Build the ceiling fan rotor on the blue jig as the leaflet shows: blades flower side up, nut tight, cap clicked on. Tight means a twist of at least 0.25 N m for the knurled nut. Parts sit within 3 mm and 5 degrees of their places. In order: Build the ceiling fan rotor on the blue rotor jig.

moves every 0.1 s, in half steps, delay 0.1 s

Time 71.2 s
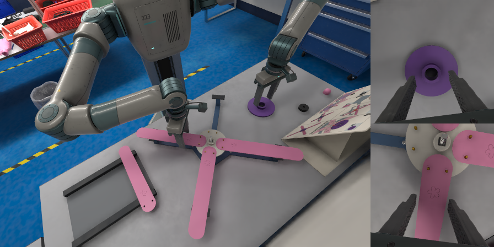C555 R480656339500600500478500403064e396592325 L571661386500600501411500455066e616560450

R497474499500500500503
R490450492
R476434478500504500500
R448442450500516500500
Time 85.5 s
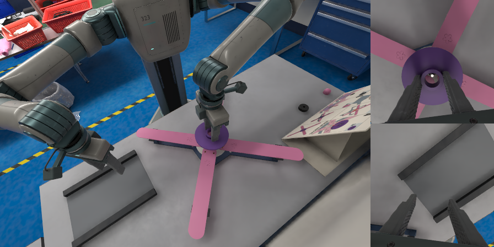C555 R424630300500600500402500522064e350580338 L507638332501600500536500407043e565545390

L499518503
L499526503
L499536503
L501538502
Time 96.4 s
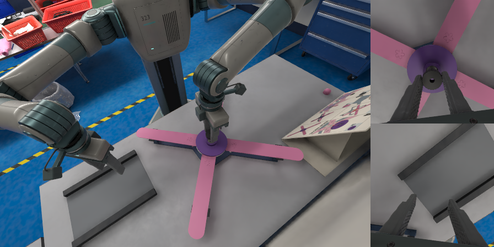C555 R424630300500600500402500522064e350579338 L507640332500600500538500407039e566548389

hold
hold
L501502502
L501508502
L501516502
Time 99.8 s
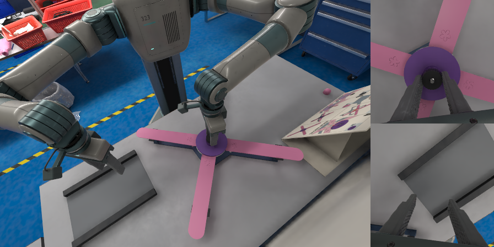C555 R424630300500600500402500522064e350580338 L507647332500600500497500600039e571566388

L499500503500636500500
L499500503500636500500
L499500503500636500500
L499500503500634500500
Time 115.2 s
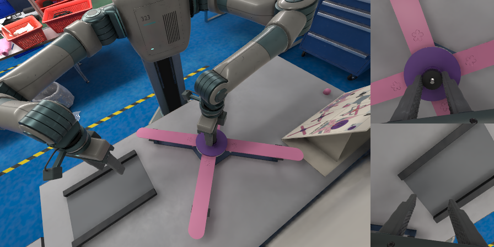C555 R424630300500600500402500522064e350580338 L507648332500600500559500581039e571568388

L499500503500634500500
L499500503500634500500
L499500503500634500500e495506496
L499500503500634500500
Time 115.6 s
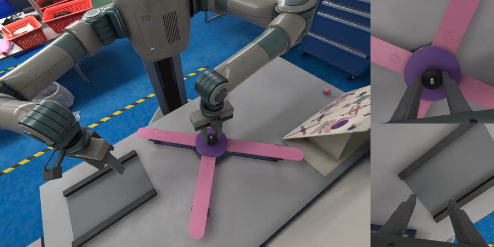C555 R424630300500600500402500522064e350580338 L507648332500600500597500523039e571570388

L501500504500634500500
L502500503500628500500
L502500503500590500500
hold
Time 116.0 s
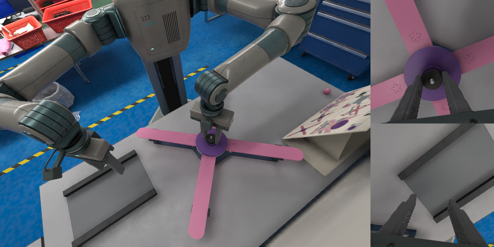C555 R424630300500600500402500522064e350580338 L507648332500600500582500442039e571571388

hold
hold
hold
L501498502500502500513
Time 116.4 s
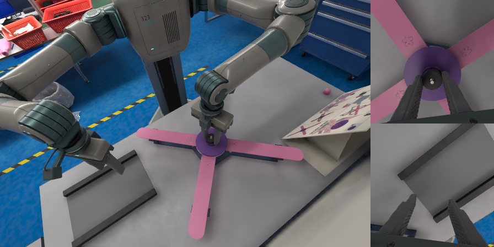C555 R424630300500600500402500522064e350580338 L507648332500600500578500438039e571571388

hold
L499498503
hold
L499498503500492500500
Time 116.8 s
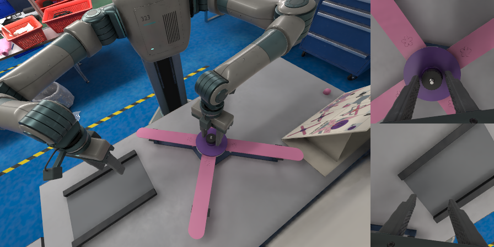C555 R424630300500600500402500522064e350580338 L507648332500600500578500437052e571571388

L501498502500454500500
L502498503500410500500
L502498503499380498500
L501498504500370500500e492488495
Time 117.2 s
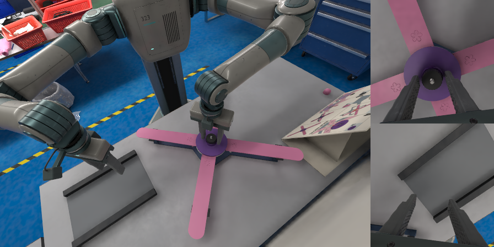C555 R424630300500600500402500522064e350580338 L507648332500600500594500466052e571571388

L499498503500368500500
L501498502500366500500
L501498502500366500500
L501498502500366500500
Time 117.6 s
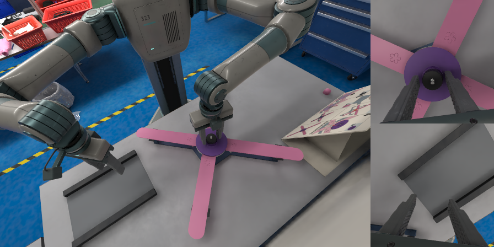C555 R424630300500600500402500522064e350579338 L507648332500600500590500544052e571569388

L502498503500366500500
L501498504500366500500
L501498504498366501500
L499498503498366501500e497490499
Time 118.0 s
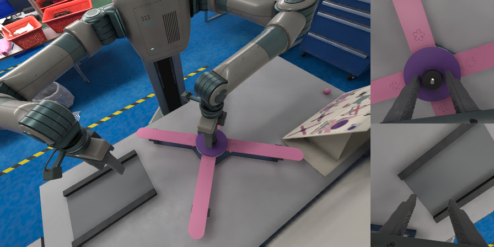C555 R424630300500600500402500522064e350579338 L507648332500600501529499596052e571568388

L501498502500366500500
L501498502500366500500
L501498502500366500500
L501498502500368500500
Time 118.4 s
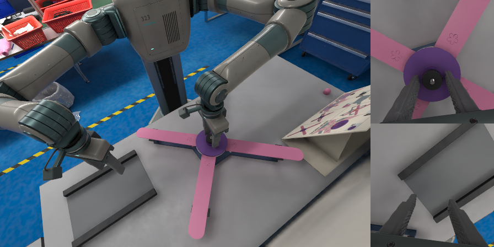C555 R424630300500600500402500522064e350580338 L507648332500600500441500581052e570566388

L501498504500368500500e494486499
L501498504500366500500
L501498504499366498500
L501496502499366498500
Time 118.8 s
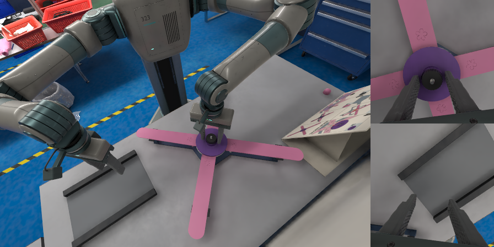C555 R424630300500600500402500522064e350580338 L507648332500600500403500523052e570564388

L501498502500366500500
L501498502500366500500
L501498502500366500500e492484498
L501498502500366500500
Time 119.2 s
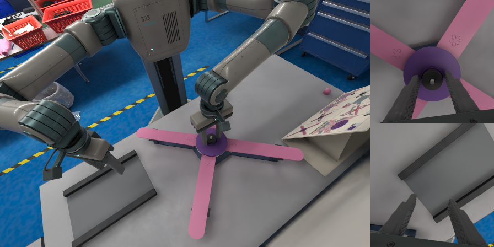C555 R424630300500600500402500522064e350580338 L507648332500600500417500445052e569561388

L501498502499366498500
L499498503500366500500
L501498504500366500500
L502496503500374500500
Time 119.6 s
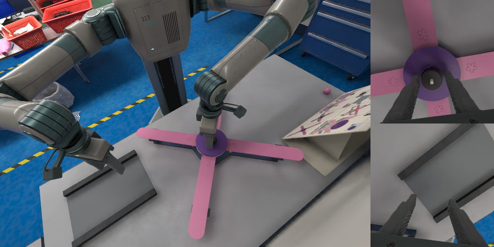C555 R424630300500600500402500522064e350580338 L507648332500600500493500400052e568557388

L502498503500412500500
hold
L501498502500486500500
L501498502500498500460
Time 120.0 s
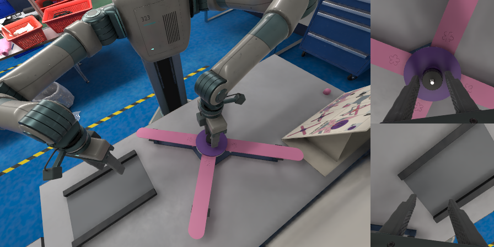C555 R424630300500600500402500522064e350580338 L507648332500600500532500405052e567555388

L499498503500500500460
L499498503500500500460
L501498502500500500490
L501498502498508501490
L501498502498546501490
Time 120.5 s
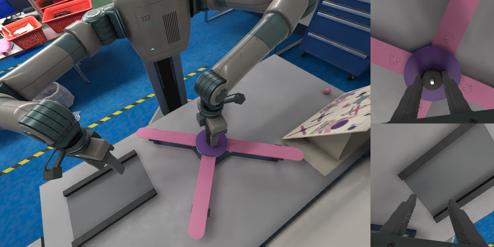C555 R424630300500600500402500522064e350580338 L507648332500600500532500405039e567556388

L501498502500588500500e501512497
L501498502500618500500
L501498502500630500500
L501498502498634501500
